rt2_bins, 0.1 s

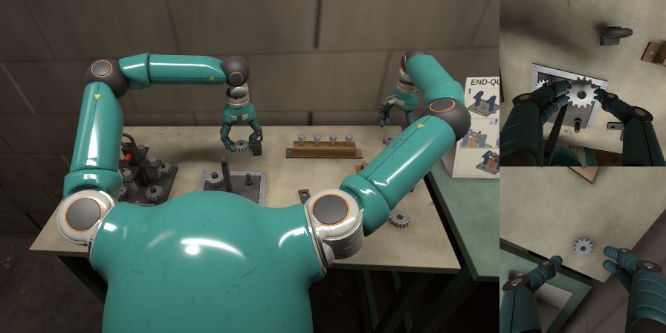R 593 -507 913, 1 1 -100, 86 51 1, 61, tips 0 -40 145, 12 38 147, -12 38 146. L 451 -19 971, 1 2 -100, 17 -99 -2, 36, tips 0 26 145, 12 -27 146, -12 -26 147. Base. Camera -260 -136 1571, 71 10 -70, 7 -100 -7

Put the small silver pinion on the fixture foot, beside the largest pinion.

0 128 128 128 128 128 128 130 128 128 128 128 128 128 128 128 128 114 124 121 128 129 121 213 128 128 128 128 128 128 128 128 128 128 128 128
